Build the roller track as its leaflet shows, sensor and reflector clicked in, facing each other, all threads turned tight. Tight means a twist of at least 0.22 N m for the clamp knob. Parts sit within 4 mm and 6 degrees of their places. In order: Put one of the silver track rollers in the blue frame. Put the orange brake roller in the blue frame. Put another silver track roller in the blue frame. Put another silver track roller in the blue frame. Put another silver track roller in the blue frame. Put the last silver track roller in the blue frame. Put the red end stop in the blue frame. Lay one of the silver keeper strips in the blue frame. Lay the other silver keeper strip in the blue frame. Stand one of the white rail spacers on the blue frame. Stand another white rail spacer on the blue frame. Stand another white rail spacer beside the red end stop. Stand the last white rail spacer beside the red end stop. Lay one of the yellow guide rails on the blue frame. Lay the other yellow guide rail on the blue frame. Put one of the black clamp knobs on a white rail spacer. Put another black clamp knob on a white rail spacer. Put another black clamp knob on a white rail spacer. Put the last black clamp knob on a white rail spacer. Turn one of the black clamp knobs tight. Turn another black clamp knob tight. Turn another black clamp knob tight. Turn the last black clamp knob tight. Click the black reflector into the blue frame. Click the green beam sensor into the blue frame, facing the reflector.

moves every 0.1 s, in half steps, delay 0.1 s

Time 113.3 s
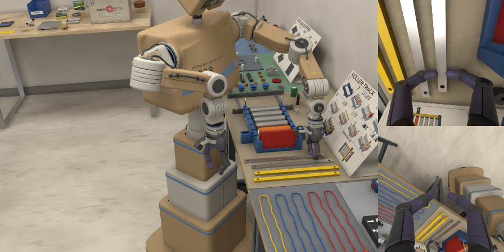C530 R514696527500600500437500577027t500478646i500521647e466604518 L619742601501599488495512599015t500518630i500486630e609643655

Lt500507501
hold
hold
Lt500503502
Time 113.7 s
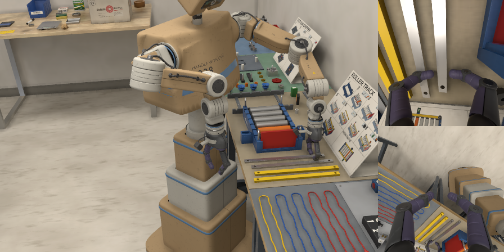C530 R514696527500600500437500577027t500478646i500521647e466604518 L619742600500599488496512599027t500523629i500479631e609643655

hold
Lt500502502
hold
Lt500501502
hold
L501496504
L500480503t500501502
L500454503e512470506
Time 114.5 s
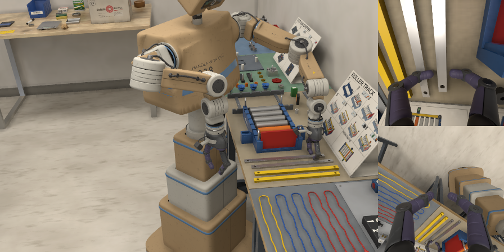C530 R514696527500600500437500577027t500478646i500521647e466604518 L619741601500599488496512599029t500524631i500478631e609643655

L497420503t500498500e519446511
L489398499t500498499i500501500e516434507
L465408482t500496497i500505498
L437436466t500499499i500501500
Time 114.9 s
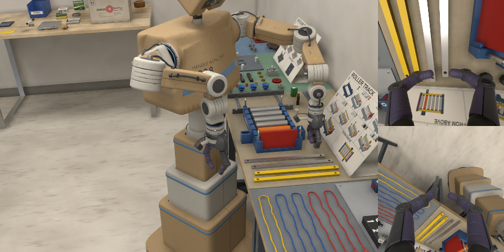C530 R514696527500600500437500577027t500478646i500521647e466604518 L617724599501599487495513599027t500523631i500479631e613633657

L408468466t500496498i500505498
L390488478t500499501i500499501
L391496505
L403498529t500501501
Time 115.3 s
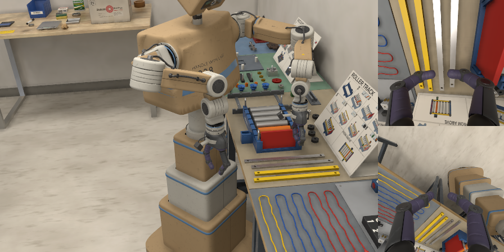C530 R514696527500600500437500577027t500478646i500521647e466604518 L596718593501599488496512599022t500520630i500482630e609629651

L434498533e496502495
L460498524
L482498512
hold
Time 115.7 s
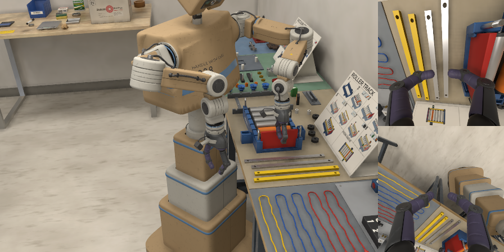C530 R514696527500600500437500577027t500478646i500521647e466604518 L584719599501599487495513599024t500521630i500480631e608630650

hold
hold
hold
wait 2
L505516503
